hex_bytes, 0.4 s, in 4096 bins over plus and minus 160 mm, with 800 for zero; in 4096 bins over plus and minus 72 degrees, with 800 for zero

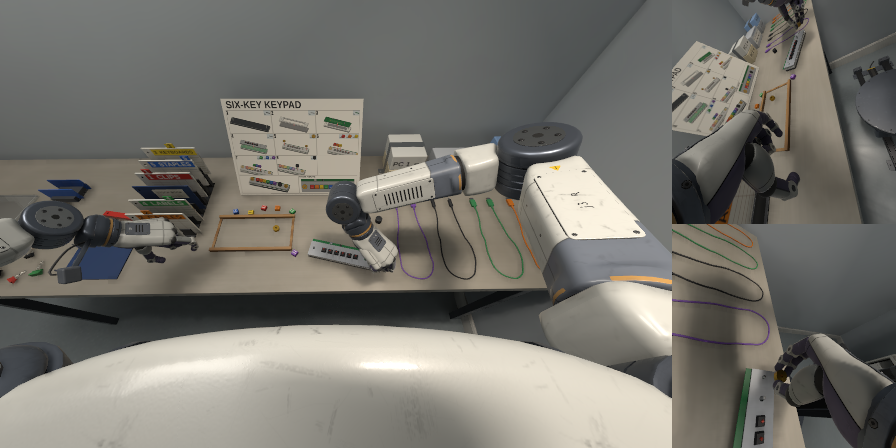R 111 565 236, 0 100 0, 82 0 -58, 12, tips 15 34 124, 24 60 125, 6 61 125, -10 43 56, -22 41 51. L -409 536 241, 0 100 0, -91 0 -42, 41, tips 15 -9 117, 15 -85 118, 7 -44 74, -10 -40 66, -22 -39 59. Base. Head 0 58. Camera 628, 0 85 53, 100 0 0

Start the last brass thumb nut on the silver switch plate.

8447F0827800800800FFF80080080080080080080080080080080080080080080080080080080080080092F800800800800800800800800800800800800800800800800800800800800
